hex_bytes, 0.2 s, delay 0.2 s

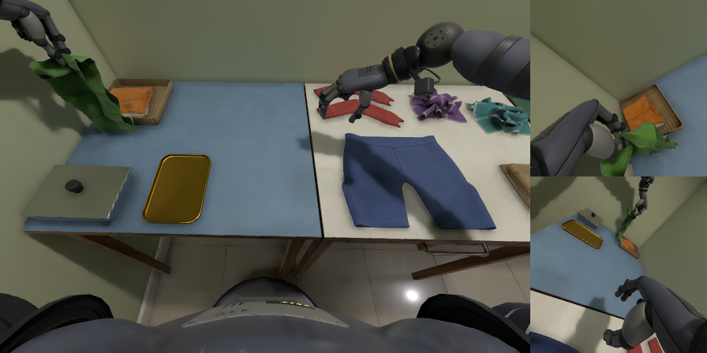R 191 384 439, -13 99 4, -96 -14 26, 60, tips 15 9 124, 24 84 125, 6 84 125, -10 40 66, -22 39 59. L -472 272 505, 1 100 -5, 17 -5 -98, 0, tips 16 -36 125, 25 -49 125, 7 -47 126, -10 -43 56, -22 -42 51. Base. Head 0 57. Camera 506, 0 84 54, 100 0 0

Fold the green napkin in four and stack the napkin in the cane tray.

8008008008008008005E880080080080080080080080080080080080080080080082772A8188ED7F57FEFF2800800800800800800800800800800800800800800800800800800800800
